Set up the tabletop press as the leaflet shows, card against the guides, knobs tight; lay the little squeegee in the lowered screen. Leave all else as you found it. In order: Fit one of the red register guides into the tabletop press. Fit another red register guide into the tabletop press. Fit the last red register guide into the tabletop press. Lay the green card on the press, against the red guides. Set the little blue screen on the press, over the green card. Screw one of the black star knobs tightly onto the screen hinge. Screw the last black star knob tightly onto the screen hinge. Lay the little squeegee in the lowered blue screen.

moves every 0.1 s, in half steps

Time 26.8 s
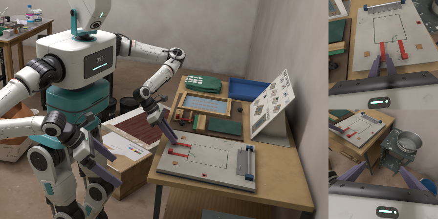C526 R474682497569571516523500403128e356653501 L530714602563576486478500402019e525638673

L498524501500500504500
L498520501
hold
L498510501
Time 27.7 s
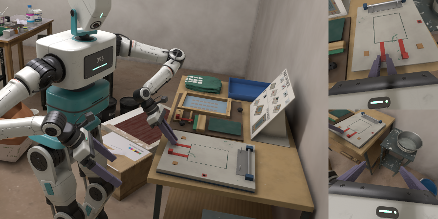C526 R474682497569571516523500403128e356653501 L530714602563577486478500402019e525639673

L498500501500500500512
hold
hold
hold
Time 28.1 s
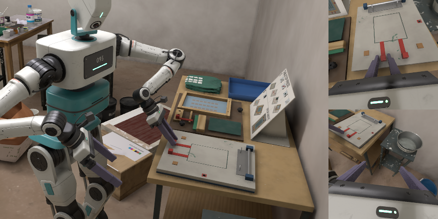C526 R474682497569571516523500403128e356653501 L530714603563577486478500402031e525639673

L502496499
L502476499e503480503
L502458504500504500500e504470514
L506452526501518502500e499456559
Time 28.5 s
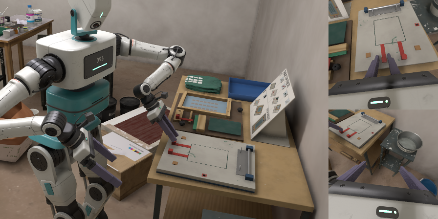C526 R474682496569571516523500403128e356653501 L530708603562577484475500403031e525636674

L512458549501532502500
L519474566501546502500
L519492572501554502500
L515500576501556502500
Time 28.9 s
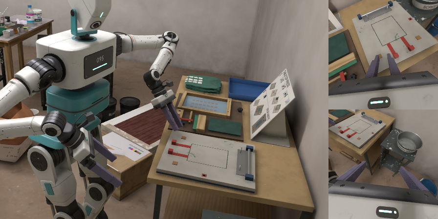C526 R474682497569571516523500403128e356653501 L534704618552578464442501418031e517627707

L508502577503554501500
L503500568500548500500
L498500557500542500500
L496500554500538500500
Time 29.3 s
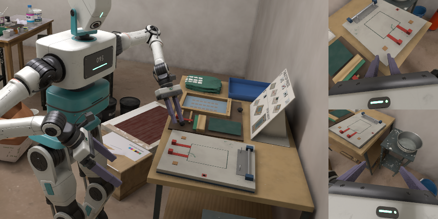C526 R474682497569571516523500403128e356653501 L534704633536578449418501443031e493628734

L498500553500538500500
L502500551502538499500
L502500551503536501500
L502502556503540501500
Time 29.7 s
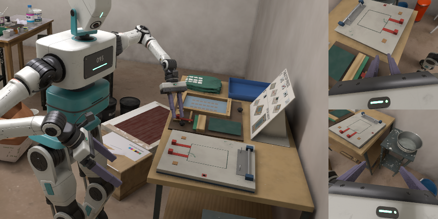C526 R474682497569571516523500403128e356653501 L535704645521579442406501467031e479631742

L502502562501544502500
L503500568501548502500
L504502576500552500500
L505506578500552500500
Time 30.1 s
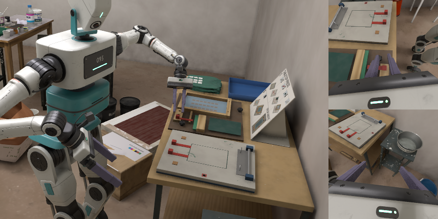C526 R474682497569571516523500403128e356653501 L536704661498579438400500503031e476632743

L502520556500538500500
L501534528502520499500
L498526512502508499500
hold
